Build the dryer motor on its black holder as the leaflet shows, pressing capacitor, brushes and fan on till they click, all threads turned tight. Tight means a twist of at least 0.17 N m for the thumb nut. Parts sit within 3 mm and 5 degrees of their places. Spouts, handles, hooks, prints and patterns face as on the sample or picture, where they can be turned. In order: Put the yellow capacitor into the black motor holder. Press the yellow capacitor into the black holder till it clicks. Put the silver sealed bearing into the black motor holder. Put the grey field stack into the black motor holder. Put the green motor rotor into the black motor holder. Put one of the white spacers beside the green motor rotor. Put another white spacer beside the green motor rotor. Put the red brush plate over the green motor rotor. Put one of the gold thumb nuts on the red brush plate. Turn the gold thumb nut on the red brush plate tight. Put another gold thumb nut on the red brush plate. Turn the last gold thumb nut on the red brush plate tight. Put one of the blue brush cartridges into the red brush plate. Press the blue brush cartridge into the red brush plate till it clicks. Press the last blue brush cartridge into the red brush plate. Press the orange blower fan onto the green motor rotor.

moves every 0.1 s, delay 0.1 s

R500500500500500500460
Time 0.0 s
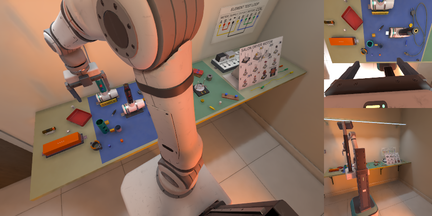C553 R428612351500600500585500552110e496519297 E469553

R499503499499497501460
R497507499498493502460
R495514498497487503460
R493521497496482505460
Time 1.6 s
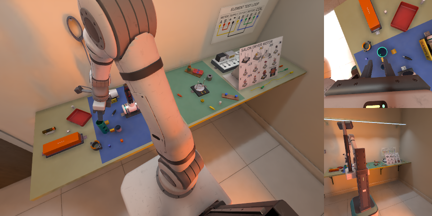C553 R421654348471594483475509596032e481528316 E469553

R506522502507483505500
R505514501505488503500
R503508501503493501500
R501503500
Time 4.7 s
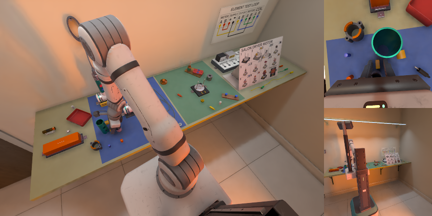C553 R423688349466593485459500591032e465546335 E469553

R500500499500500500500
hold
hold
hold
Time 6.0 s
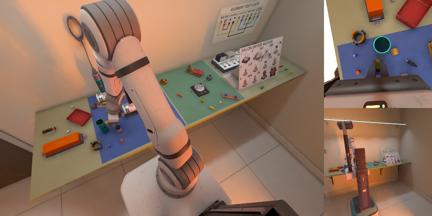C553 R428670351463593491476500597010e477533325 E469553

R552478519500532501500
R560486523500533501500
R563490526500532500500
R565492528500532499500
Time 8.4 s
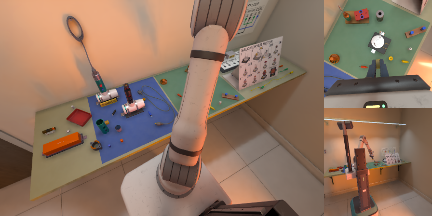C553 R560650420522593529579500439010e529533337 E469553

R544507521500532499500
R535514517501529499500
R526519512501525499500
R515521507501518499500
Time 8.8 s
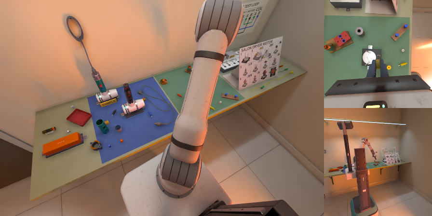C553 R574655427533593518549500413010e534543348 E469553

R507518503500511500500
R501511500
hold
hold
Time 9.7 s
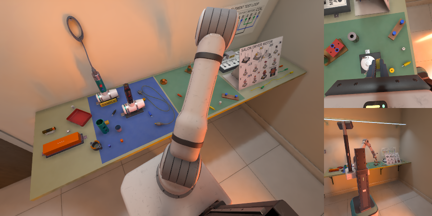C553 R576661428534593515540500409010e535547352 E469553

R498525498501496500500
R498529498501496500500
R499533499501497500500
R500532500
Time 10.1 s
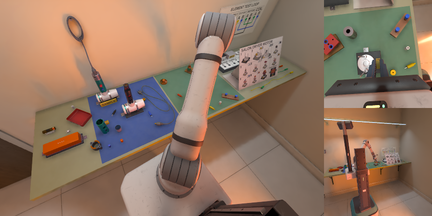C553 R576672428534593517545500410010e537552356 E469553

R500528499
R500521499
R500515500
R500508500
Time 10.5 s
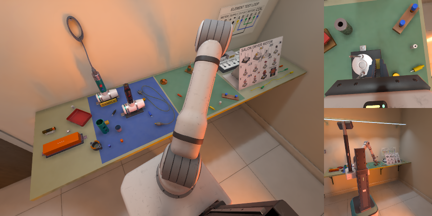C553 R576682428534593517545501411010e538557360 E469553

R500503500
hold
hold
R499500500
R498501500
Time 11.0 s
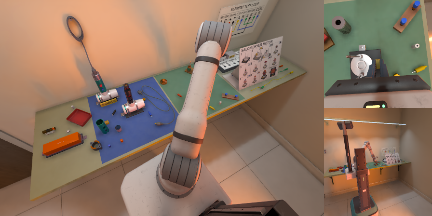C553 R576683428534593518545501411010e538558360 E469553

R498502500
R499504500
R500506500
R500507500
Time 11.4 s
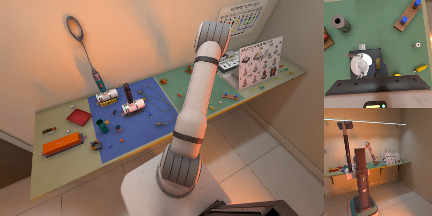C553 R575684428534593518545501411010e538558361 E469553

R500509500
R500512500
R500514500
R500501501
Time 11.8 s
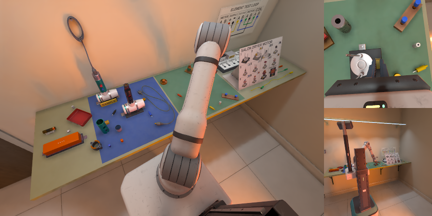C553 R575684429534592518545501411010e538559362 E469553

hold
R500501501500500500500
hold
hold
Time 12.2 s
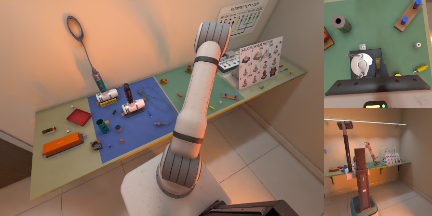C553 R575684428534592518545501411010e538558361 E469553

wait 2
R501500499
R501499499
R501500499
R500502500
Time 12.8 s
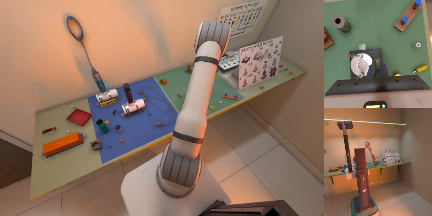C553 R575684428534592518545500411010e538558361 E469553

R500505500
R500506500
R500506500
R500509500
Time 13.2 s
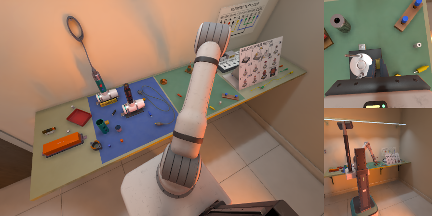C553 R575685428534592518545501411010e538559361 E469553

R500511500499500500500
R500514500
R500516500
R500501501
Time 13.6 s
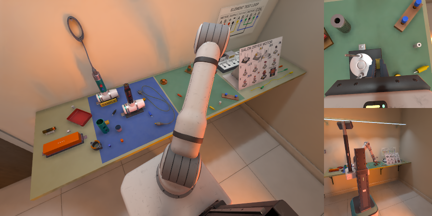C553 R575685429535592518545500411010e538560363 E469553

R500501500
hold
hold
hold
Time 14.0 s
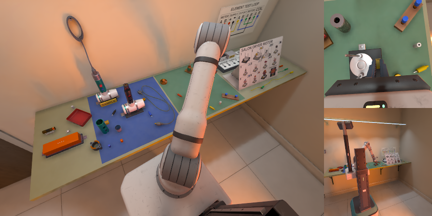C553 R575684428534592517545500411010e538559361 E469553

hold
R500501500
R500500500500500500510
R500500500500500500507
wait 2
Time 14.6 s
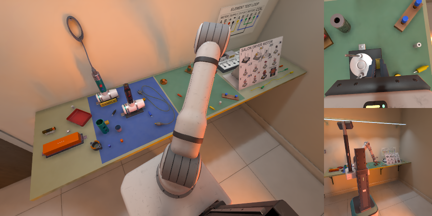C553 R575685428534592517545500411017e538559361 E469553

R500498500
R500492500
R500487500
R502489500
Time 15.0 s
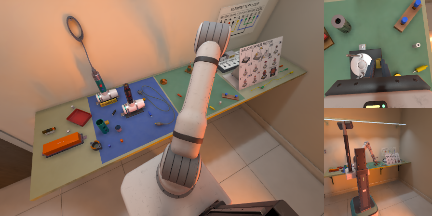C553 R575682428534592517545500411017e538557360 E469553

R503496501
R503501501
hold
hold
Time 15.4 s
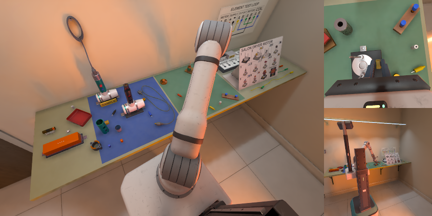C553 R576681428534592517545500411017e538557360 E469553

R500500500500500500483
R500500500
hold
hold
hold
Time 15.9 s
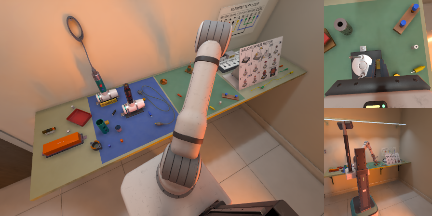C553 R576681428534592517545500411002e538557360 E469553

hold
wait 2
R500501500
R500504500
R500506500
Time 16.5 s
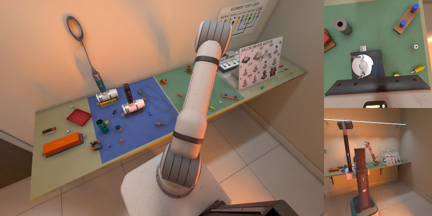C553 R576681428534592517545500411000e538557360 E469553

R500507500
R500510500
R500512500
R500514500
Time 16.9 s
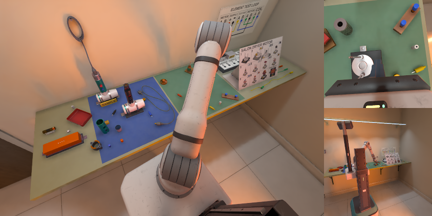C553 R576682429534592518545500411000e538558361 E469553

R500517500
R500519499
R501502502500500500500
R500502501499500501500
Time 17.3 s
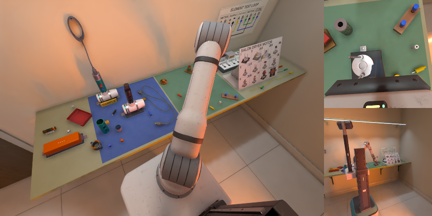C553 R576682429535592518545501411000e538558361 E469553

hold
hold
hold
hold
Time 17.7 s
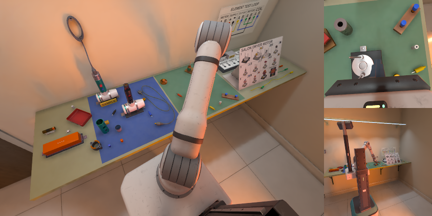C553 R576681429534592517545500411000e538558360 E469553

R500502500
R500504499
R500507499
R500510499
R500513499
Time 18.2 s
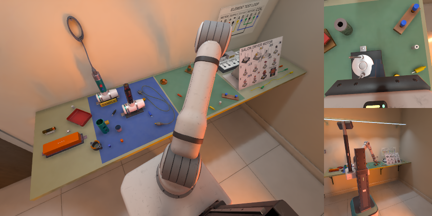C553 R576682429534592518545501411000e538558361 E469553

R500516499
R500518499
R500519499
R500521499
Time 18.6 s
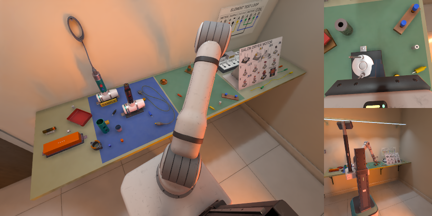C553 R576682429535592519545501411000e538558362 E469553

hold
hold
R500521500
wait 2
R500513500
R500506500
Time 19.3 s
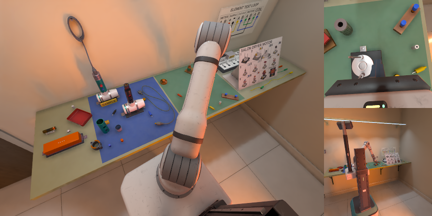C553 R576682430535592519545501411000e538558362 E469553

R500504500
hold
hold
R500494500
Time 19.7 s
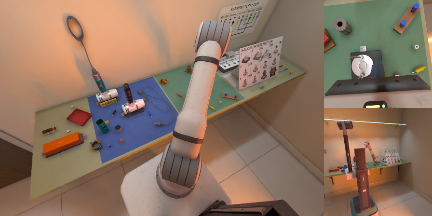C553 R576682429534592518545500411000e538558360 E469553

R499484499499498501540
R496473496500490501540
R493470490499481501540
R488475486499474501540
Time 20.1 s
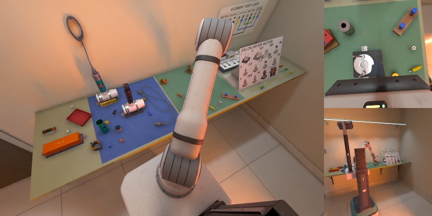C553 R575675427532593520553500415004e537551354 E469553

R484483484499471501534
R481489486499472501500
R480490490499474501500
R478490495499476501500
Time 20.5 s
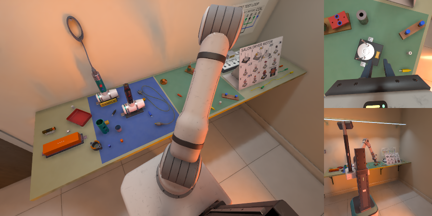C553 R569668422522593529580500440040e536542347 E469553

R478489499499477500500
R476487501499476500500
R474485502498475500500
R472483502498472501500
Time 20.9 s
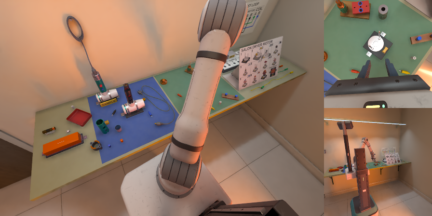C553 R560663421511594533595499469042e533538342 E469553

R469482502498470500500
R468481501498468500500
R467481500498468500500
R469481500498468500500
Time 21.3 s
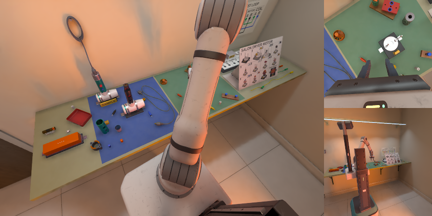C553 R547656421498595532600499510042e530535338 E469553

R470482499498469500500
R474485499498472500500
R480488499499477500500
R489493499499484500500
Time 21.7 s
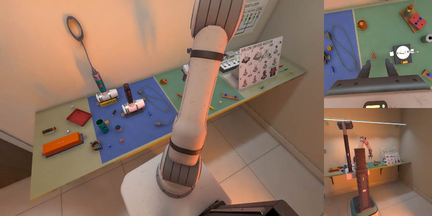C553 R536649421486595527588499548042e527533337 E469553

R494497500499489500500
R498499500
R499500500500498500500
hold
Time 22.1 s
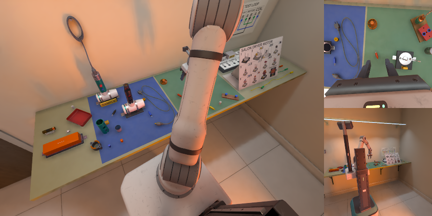C553 R534648421483596524580500559042e527533337 E469553

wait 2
B500500499
B500500494
B500500487
B500500477
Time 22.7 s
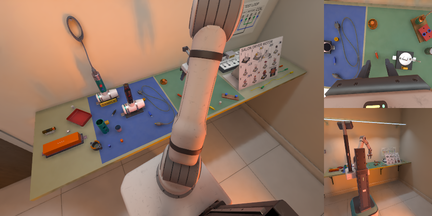C553 R534648421483596524580499559042e527533337 E469553

R501500500 B500500466
R501500500 B500499456
R501500500 B500499447
R501500499 B500499438
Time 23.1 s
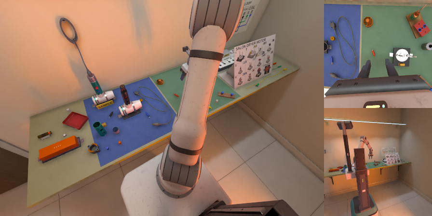C553 R534648421483596524580499559042e528533336 E469553

B501498429
R501501501 B501498421
B501497412
R501499499500501500500 B501496406
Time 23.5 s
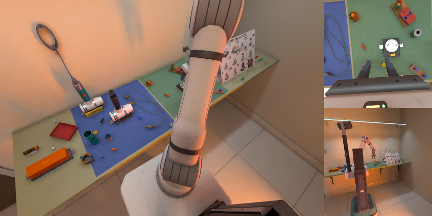C553 R534648421483596524580499559042e529533336 E469553

B501495400
B500495394
R501499498 B501493389
B501491390
